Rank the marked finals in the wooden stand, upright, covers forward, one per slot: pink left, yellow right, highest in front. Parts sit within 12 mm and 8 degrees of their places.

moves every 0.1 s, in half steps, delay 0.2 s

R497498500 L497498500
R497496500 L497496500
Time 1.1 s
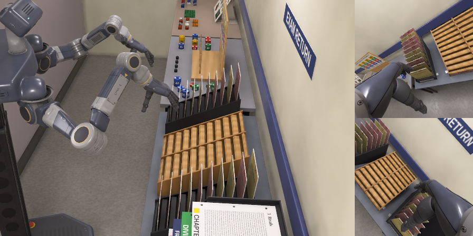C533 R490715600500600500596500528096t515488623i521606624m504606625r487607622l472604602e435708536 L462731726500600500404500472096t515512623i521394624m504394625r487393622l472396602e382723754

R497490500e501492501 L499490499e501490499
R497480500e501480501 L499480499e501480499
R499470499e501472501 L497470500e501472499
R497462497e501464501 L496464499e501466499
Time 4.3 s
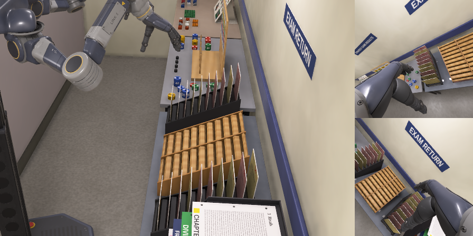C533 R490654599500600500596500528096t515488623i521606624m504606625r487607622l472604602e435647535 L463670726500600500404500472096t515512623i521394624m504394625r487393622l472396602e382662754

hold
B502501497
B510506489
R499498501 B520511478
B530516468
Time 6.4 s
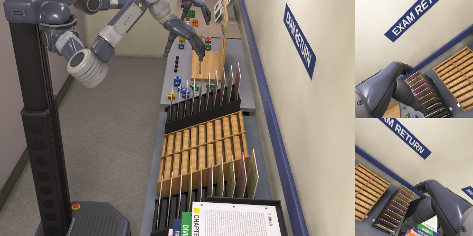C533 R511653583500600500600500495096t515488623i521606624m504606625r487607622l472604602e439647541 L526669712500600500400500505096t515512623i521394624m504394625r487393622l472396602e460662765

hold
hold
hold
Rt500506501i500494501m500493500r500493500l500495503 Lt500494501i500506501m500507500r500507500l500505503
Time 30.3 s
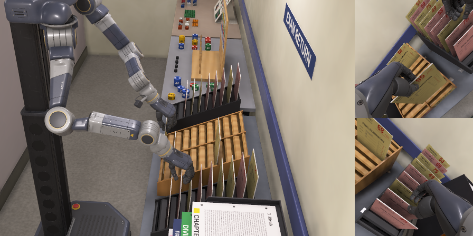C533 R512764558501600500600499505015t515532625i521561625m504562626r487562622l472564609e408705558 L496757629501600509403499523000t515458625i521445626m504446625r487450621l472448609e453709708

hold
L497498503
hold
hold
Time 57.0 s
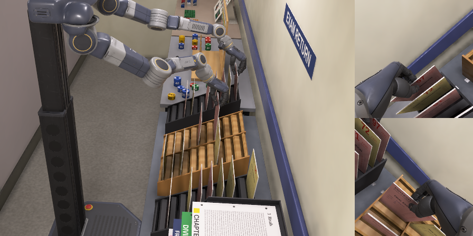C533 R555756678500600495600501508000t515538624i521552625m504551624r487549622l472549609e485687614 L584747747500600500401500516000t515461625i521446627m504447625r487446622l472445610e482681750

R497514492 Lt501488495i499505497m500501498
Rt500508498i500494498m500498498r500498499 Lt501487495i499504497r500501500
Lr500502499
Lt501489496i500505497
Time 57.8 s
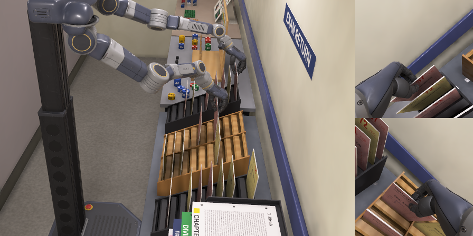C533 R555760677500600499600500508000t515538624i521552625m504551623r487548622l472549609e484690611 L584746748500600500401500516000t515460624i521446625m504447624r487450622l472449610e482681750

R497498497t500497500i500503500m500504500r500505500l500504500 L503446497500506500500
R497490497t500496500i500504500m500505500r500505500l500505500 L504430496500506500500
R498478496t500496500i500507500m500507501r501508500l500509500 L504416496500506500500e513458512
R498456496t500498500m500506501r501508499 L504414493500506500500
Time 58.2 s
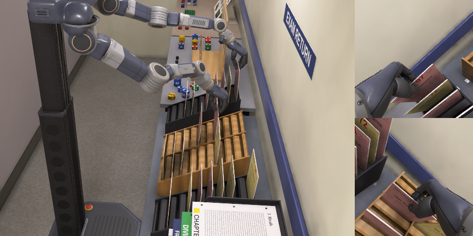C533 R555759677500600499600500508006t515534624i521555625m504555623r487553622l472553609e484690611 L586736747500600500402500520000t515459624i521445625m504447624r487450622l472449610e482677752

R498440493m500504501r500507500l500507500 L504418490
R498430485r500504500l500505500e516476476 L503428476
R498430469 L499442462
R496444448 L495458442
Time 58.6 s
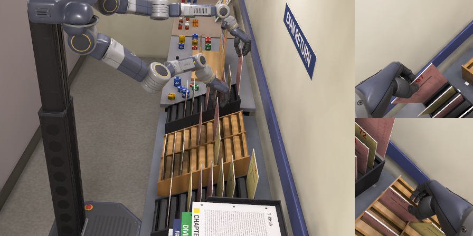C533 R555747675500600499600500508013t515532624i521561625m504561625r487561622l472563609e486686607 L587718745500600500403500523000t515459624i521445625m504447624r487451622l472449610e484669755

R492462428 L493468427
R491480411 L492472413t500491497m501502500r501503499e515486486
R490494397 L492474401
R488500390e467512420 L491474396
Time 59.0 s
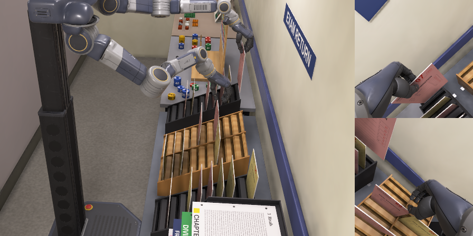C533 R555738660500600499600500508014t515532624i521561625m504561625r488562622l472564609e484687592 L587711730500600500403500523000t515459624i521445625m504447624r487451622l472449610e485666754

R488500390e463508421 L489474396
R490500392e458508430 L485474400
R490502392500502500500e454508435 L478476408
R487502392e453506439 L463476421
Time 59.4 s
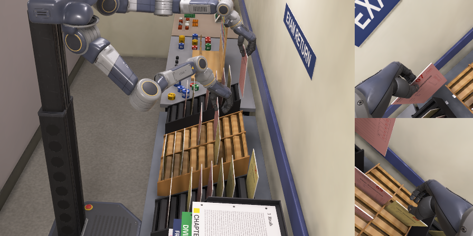C533 R553738636500600499600500508014t515532624i521561625m504561625r488562622l472564609e475690574 L585706707500600501403500523000t515460624i521445625m505448624r488452622l472449610e490664749

R487500392e450504445 L448474435
R488500393e451500450 L432476453
R488500393e454496456 L419480465
R488500393e455494460 L407486475499502501500
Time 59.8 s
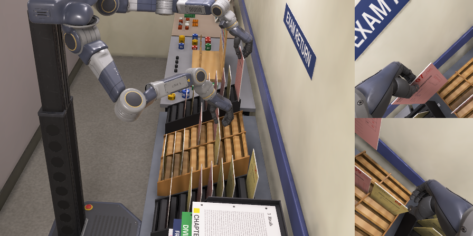C533 R551739612500600499600500507014t515532624i521561625m504561625r488562622l472564609e463691560 L575700692501600501403500522000t515460624i521445625m505448624r488452622l472449610e490662749

R488500393501502501500e457492464 L400492483
R486502396e459494468 L399504484
R480506399e456496471 L400516486
R465514410e449502476 L404528487
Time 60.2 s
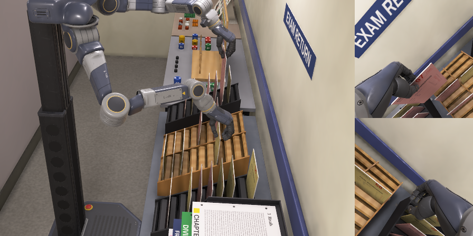C533 R549740588500600500600500506014t515532624i521561625m504561625r488562622l472564609e451690552 L554699687501600500403501523000t515460624i521445625m505448624r488452622l472449610e483664757

R453522420e441508482 L407540487t500491497i500507498m500502498r500501499
R440530433e431516490 L413554489499500501500
R426538442e423520496 L422566492
R425544452e424522501 L430574497496500502500
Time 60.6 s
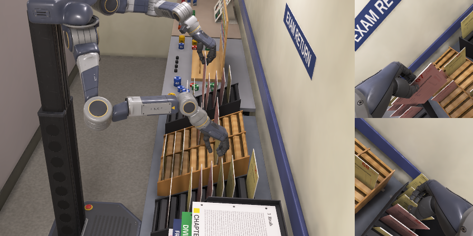C533 R539745569500600500600500506014t515532624i521561625m504561625r488562622l472564609e437692547 L534708684501600500403501523000t515460624i521445626m505448624r487451621l472449610e476671762

R430546461e432520507 L436580499
R444544469e449514508 L438584501496500502500
R459538477 L441586500493500502500
R477528487 L442586502492500500500e434546511
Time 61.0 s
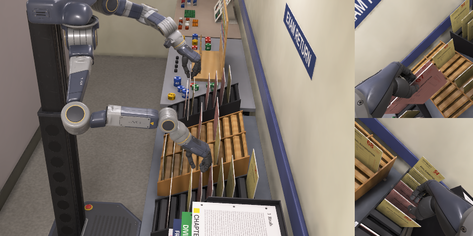C533 R524755560500600500600500506014t515532624i521561625m504561625r488562622l472564609e421696548 L519726683500600497403501523000t515460624i521446626m505448623r487451621l472449610e466683765

R488520495 L442584502493500499500e437536511
L445580502494500500500
R499502501500502500500 L449572503494500500500
R499498501 L458560502494500500500
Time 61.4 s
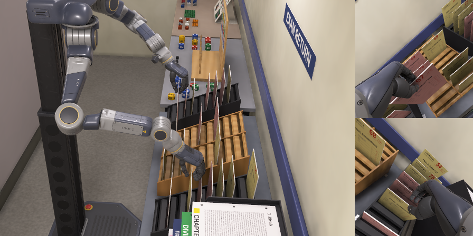C533 R521760558500600500600500506014t515532624i521561625m504561625r488562622l472564609e418698549 L507745683500600491403502523000t515460624i521446626m505448623r487451621l472449610e451693767

L468546503
L479530503499500501500
L486518501
hold
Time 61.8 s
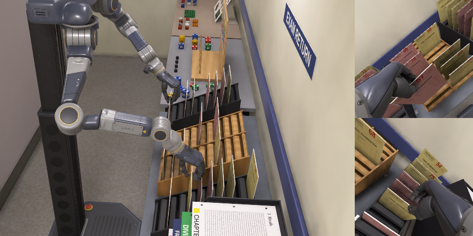C533 R521759558500600500600500505014t515532624i521561625m504561625r488562622l472564609e418698550 L500756683500599489403502523000t515460624i521446626m505448623r487451621l472449610e443696767

hold
L499498501
hold
hold
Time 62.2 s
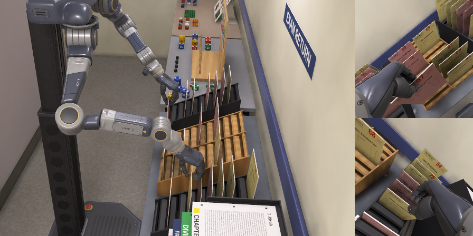C533 R521760558500600500600500505014t515532624i521561625m504561625r488562622l472564609e418698550 L499757683499599489403502523000t515460624i521446626m505448623r487451621l472449610e442696767

hold
R497500503 L499500504
R499500504 L500500506
R499498504
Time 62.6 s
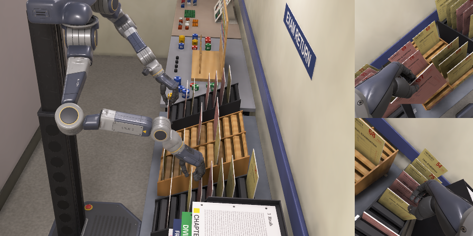C533 R521760558500600500600500505014t515532624i521561625m504561625r488562622l472564609e418698550 L499757683499599489403502523000t515460624i521446626m505448623r487451621l472449610e442696767

L499500501
hold
hold
R499504501 L494514497
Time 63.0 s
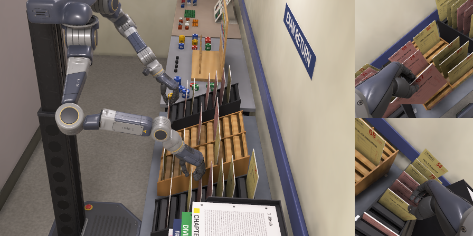C533 R521760558500600500600500505014t515532624i521561625m504561625r488562622l472564609e418698550 L499757683499599489403502523000t515460624i521446626m505448623r487451621l472449610e442696767

R500510503 L491530492500502500500
R500518503 L493536493501502499500
R497524500 L494536497
R492526500 L500528503
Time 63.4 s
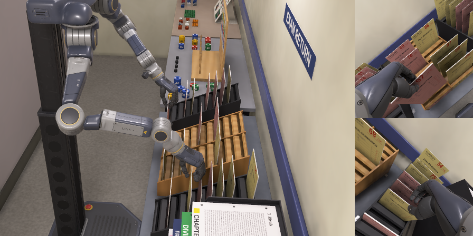C533 R522762559500600500600500506014t515532624i521561625m504561625r488562622l472564609e419699550 L498763682499599489403502524000t515460624i521446626m505448623r487451621l472449610e441698765

R490524502 L503516508
R485522502 L508510512
R483520501 L506512514t500492497r501502499
R487520502 L502516507
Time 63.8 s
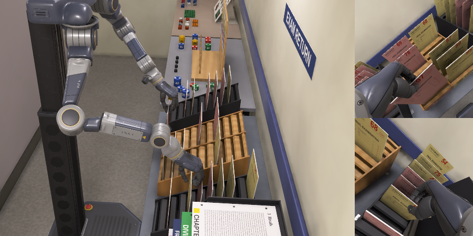C533 R520768559500600500600500505014t515532624i521561625m504561625r488562622l472564609e418701552 L499768683500599489403502524000t515460624i521446626m505448623r487451621l472449610e440699765

R492518500t500503500i500496500m500497500r500496500l500496500 L499522499503500500500
R494512500t500504500m500496500r500495500l500495500 L497532489506500500500
R497506500i500495500r500495500l501495500 L495542482506500500500
Rt500503500i500495500m500496500r500495500l501495500 L496546480508500500500
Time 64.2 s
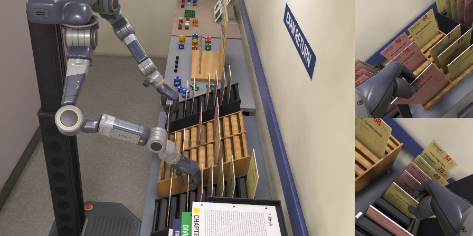C533 R518772559500600500600500505009t515534624i521558625m504558625r487559622l472561609e417702554 L500773683500600491403502524000t515460624i521446626m505448623r488451621l472449610e440702763

Rt500503500i500495500m500496500r500495500l500495500 L498546482510500498500
Rt500503501i500495500m500496501r500495500l500495500 L498538485510500498500
Rt500504501m500496501 L499526489507500498500
Rt500503499i500498499m500501500r500496500l500496500 L498514496
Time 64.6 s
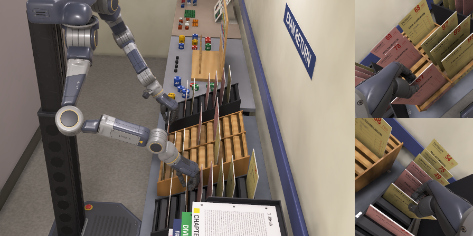C533 R518772559500600500600500505001t515537625i521553626m504554625r487553622l472555609e417702554 L499783679500600498403500524000t515460624i521446626m505448623r488452621l472449610e440708755

Rt501507497i499496498m501501499
Rt501511495i499494497m501500498
Rt501510496r500498499
Rt501510496i500492497m500497499r501497499l500498500 Lt500493498i499504499m500501500r500501500
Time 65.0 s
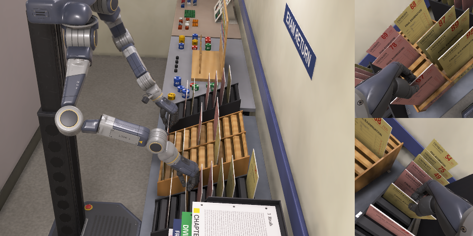C533 R518772559500600500600500505000t515539624i521553626m504553625r487550622l472551609e417702554 L499785678500600499403501524000t515461624i521446626m505448623r488452621l472449610e440709753

R499492501500498500500t501510497 Lt500497499i500501499m500501500r500501500
R499486501500496500500 Lt500501500i500499500m500499500r500499500l500499500
R501474501500496500500m500499500r500498499e503484484 Lt500502500i500498500m500498500r500498500l500497500
R504462501500494500500 Lt500503500i500497500m500496500r500496500l500496500
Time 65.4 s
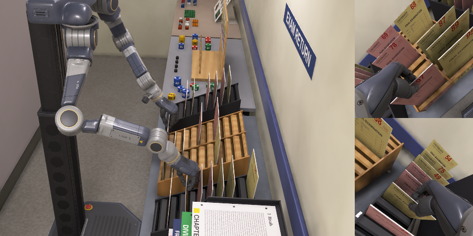C533 R518771559500600500600500507000t516539624i522552625m504552624r488549622l472549609e417702553 L499785678500600499403501524000t515462624i521446626m505448623r488452621l472449610e440709753

R506448503500494500500 L499492501t500504500i500495500m500495500r500495500l500495500
R506436503500494500500 L499480501t500505500i500494500m500495501r500489500l500490500
R506428500500494500500 L499460501t500503500m500495501l500492500
R507426501 L500444503i500498500m500496502l500494500
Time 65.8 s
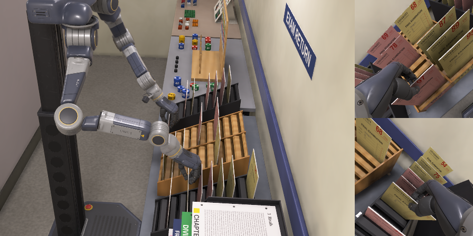C533 R520760559500600500599500511000t516539624i522553625m504552624r487549622l472549609e417697549 L500783678500600499403501524010t515466624i521441626m505443624r488445621l472442610e441709754

R506432503e509472478 L505432507r500497501e520478520
R506440505e509474481 L514426515e521474524
R505454512e509482487 L526432528
R503466524 L538444542
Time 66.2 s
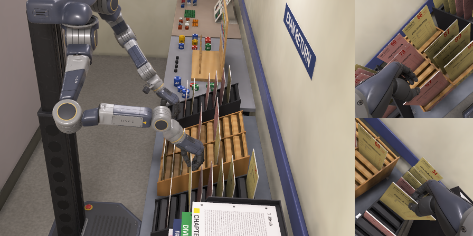C533 R522745559500600500599500513000t516539624i522553625m504552624r487549622l472549609e419691544 L501768680501600499403501524014t515468624i521439626m504439625r488438622l472436610e444704758

R502480537 L550458555501498501500
R501492549 L560468565
R501498562 L565472569500498500500
R500502572 L566472570499498499500
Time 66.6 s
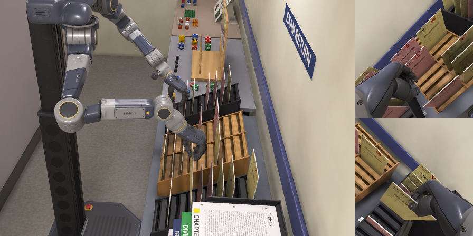C533 R523741566499600500599501513000t516539624i522553625m504552624r487549622l472549609e421691544 L513758691500600500403500523014t515468624i521439626m504439625r488438622l472436610e447696766

R501504576e523518513 L566474570499496499500
R502502579e528516514 L566474570e527444524
R500502578e528520520 L565474569500498500500
R500504575501500499500e528522523 L566472570
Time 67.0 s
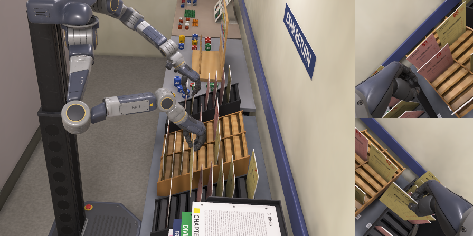C533 R523741583499600500599501513000t516539624i522553625m504552624r487549622l472549609e426695547 L528753707500600499402500521014t515468624i521439626m505439625r488438622l472436610e452685772

R500504572504500498500 L565474569500496500500
R501502571506500500500 L565474569
R500502569506498500500 L565472569
R499504567506500500500 L565472569500496497500
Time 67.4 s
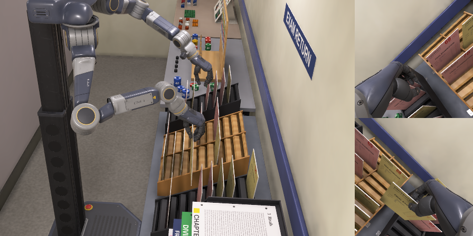C533 R524742599500600502599500513000t516539624i522553625m504552624r487549622l472549609e431700553 L543747722499600499402500519014t515468624i521439626m504439625r488438622l472436610e458673775

R499504567506500500500e528516525 L565474569
R499504567507500498500t500511496m500498499e528514523 L563474567500498500500
R501504562507500498500 L559482560500498500500
R500504554506500500500 L551490554
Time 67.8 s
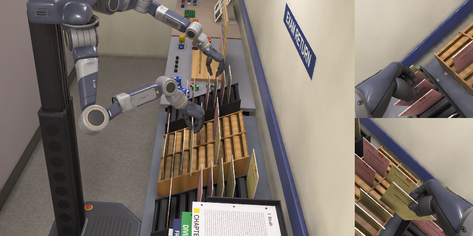C533 R524743615500600507599499513000t516539624i522553625m504552624r487549622l472549609e437704558 L558741738500600499401500517014t515468624i521439626m504439625r488438622l472436610e464666774

R498502544506500500500 L538500542501498499500
R499500534506500500500 L527506530
R497500524 L515508516
R496500513 L503510505
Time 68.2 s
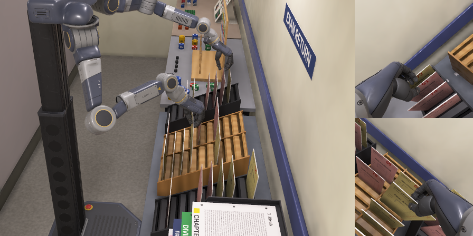C533 R525744626500599511599498513000t516539624i522553625m504551624r487549622l472549609e441707563 L568741748500600499401500516014t515468624i521439626m504439625r488438622l472436610e468669770

hold
L497500497
hold
hold
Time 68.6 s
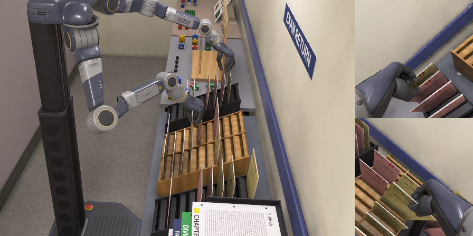C533 R524744628500599512599498513000t516539624i522553625m504551624r487549622l472549609e441708564 L569743749501600500401501516014t515468624i521439626m504439625r488438622l472436610e469670769

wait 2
R497500497 L498496496
Le508492497
hold
L496498499
hold
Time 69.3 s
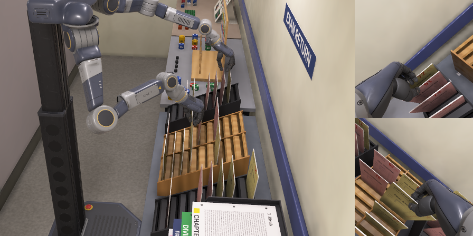C533 R525744627500599512599498513000t516539624i522553625m504551624r487549622l472549609e441707564 L569742749501600500401501516014t515468624i521439626m504439625r488438622l472436610e469669769

R499502499
R496514502499502499500 L496504499
R490528505497504500500t499510496m500498498 L496510499
R490536505497506500500 L499518499501498501500
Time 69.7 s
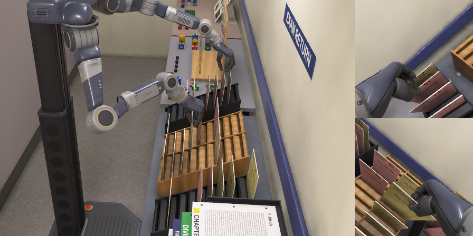C533 R525745627500599511599498513000t516539624i522553625m504551624r487549622l472549609e441708565 L569743749501600500401501516014t515468624i521439626m504439625r488438622l472436610e469669769

R493536502 L499522499
R498528496500502500500e496502502 L493524499500500500500
R505518488 L487528499m499499500
R508512485 L484526499
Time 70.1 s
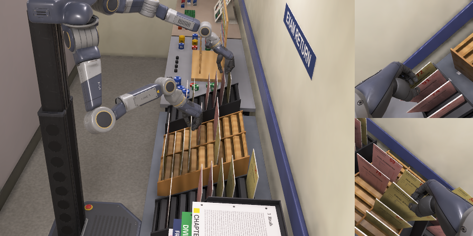C533 R523753628500600510600499509000t515539624i522552625m504551623r487549622l472549609e438710567 L569747749500600500401500515014t515468624i521439626m505439625r488438622l472436610e470672768

R506512487 L483524501
R501516493 L486522501
R496522502499500499500 L490520499t500496500i500505500m500504500r500505500l500505500
R495532512496500499500 L496512499t500495500i500506500m500505500l500506500
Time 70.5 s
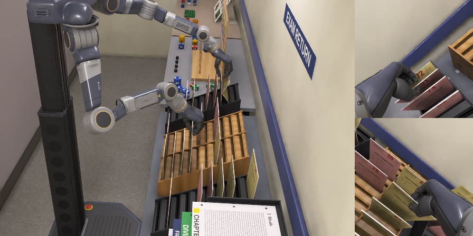C533 R525756626500600510600499509000t515539624i522552625m504551623r487549622l472549609e438710567 L566753749500600500401500515014t515468624i521439626m504439625r488438622l472436610e468675768

R497542516492500500500 L497504497i500506500m500505500r500506500l500506500
R498546517492500500500 Lt499496500i500506500m500505500r500506500l500506500
R500546518490500499500 L499498499t499496500i500506500m500505500r500506500l500505500
R499538516490500499500e518506519 Lt500496500m500505500
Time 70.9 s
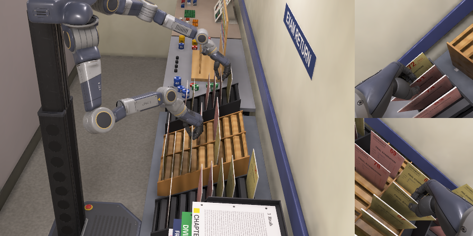C533 R525764628500600506600499509000t515539624i522552625m504551623r487549622l472549609e438713571 L565755749500600500401500515004t516463624i521445626m504444625r488444622l472443610e468676767

R498526511493500499500 Lt500497499m500500499r500505499l501505499
R499512504 Lt501493497i499505498m500500499
Lt501489496i499507497m501501499
Lt501488496l500501500
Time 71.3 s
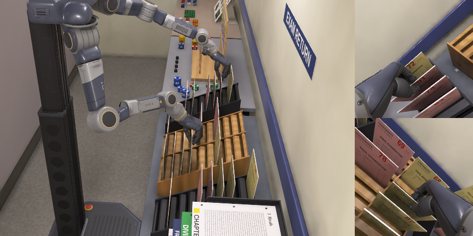C533 R525772631500600499600500509000t515539624i522552625m504551623r487549622l472549609e441714575 L565755749500600500401500515000t515462625i521447626m504447625r488450622l472449609e468676767

Lt501488496i499508497m500502499l500501500
Rt500508498i499494498m500499500 L497496497
Rt500503499i500498499r500499500 L499490499
Rt500499500i500501500m500501500r500501500l500501500 L499480499500502500500
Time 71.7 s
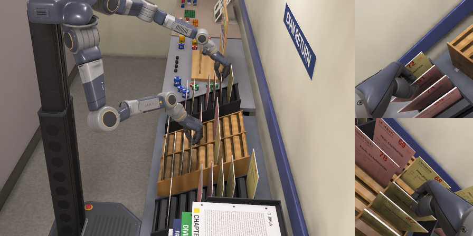C533 R525772631501600500600499509000t515539624i522552625m504551623r487549622l472549609e441714575 L565755749500600500401500515000t515461624i521447626m504448624r488451622l473451609e468676767

Rt500498500i500502500m500502500r500502500l500503500 L501464499500506500500e503480505
Rt500497500i500503500m500504500r500504500l500504500 L503448497500506500500e506472508
R499494499t500496500i500504500m500505500r500505500l500505500 L505430497500506500500e505466510
R499488499t500496500i500507500m500506501r500511500l500509500 L507418498500506500500e503460511
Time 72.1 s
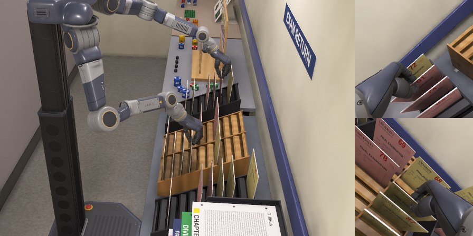C533 R525772631501600500600499509002t515537624i522554626m504553624r487550622l472551609e441714575 L566750749500600500402500518000t515461624i521447626m504448624r488451622l473451609e468672769

R499476499t500498500m500505501r500508500l500510500 L507412498500506500500e505460510
R497464497t500499500i499503500m500504501r500507500l500507500 L505412497e503460508
R497452497l500504500 L503414497e505456507
R500444497r500501500 L500414497e502454507
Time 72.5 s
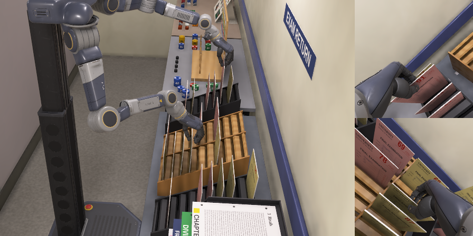C533 R525768632501600500600499509012t515533624i522561625m504559625r487560622l472561609e441713574 L568732749500600500402500522000t515461624i521447626m504448624r488451622l473451609e468663772

R500444494 L496414496e499456507
R499446489 L490414496e496456507
R499456480 L481414494e488456511
R500468467500502500500 L470418492e481458512
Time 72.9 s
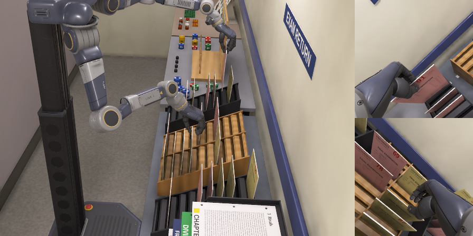C533 R526757631501600500600499509013t515533624i521561625m504561625r487562622l472563609e444711571 L568713748500600500402500522000t515461624i521447626m504448624r488451622l473451609e467652774

R500480455 L456432490e468464517
R501490445 L441450488e460470521
R501496439 L425476484e449482524
R501498436 L416498483e440486525
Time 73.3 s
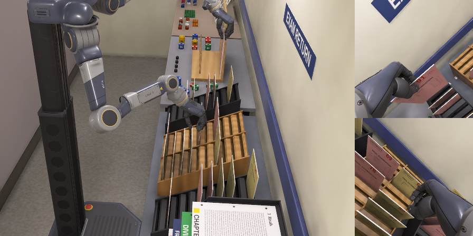C533 R526750623501600499600499509013t515533624i521561625m504561625r487562622l472563609e441709566 L561697747500600500402500522000t515461624i521447626m504448624r488451622l473451609e459644779

R501500436 L407518481e433494524
R504498436500502500500 L404528481e430500521
R504498436 L401538481e427508518
R502500438 L404542478e431512514
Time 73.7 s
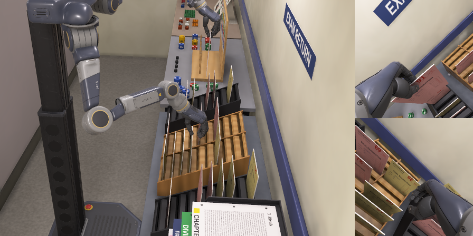C533 R527750609501600500600499508013t515533624i521561625m504561625r487562622l472563609e436706560 L542698743500600500402500522000t515461624i521447626m504448624r488451622l473451609e443642784

R501500436 L411544474e442512507
R502498438500502500500 L418546469e449512506
R504498436 L433548458t500489497
R504498436 L448550448
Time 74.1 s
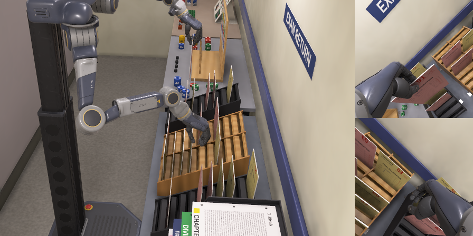C533 R528750595501600500600499508013t515533624i521561625m504561625r487562622l472563609e432703555 L522708738500600500402500522000t515461624i521447626m504448624r488451622l473451609e429645786

R502500438 L463556437499502501500
R502498438 L478556429
R502498438500502500500 L489558423497500500500
R502498438 L493558421494500500500
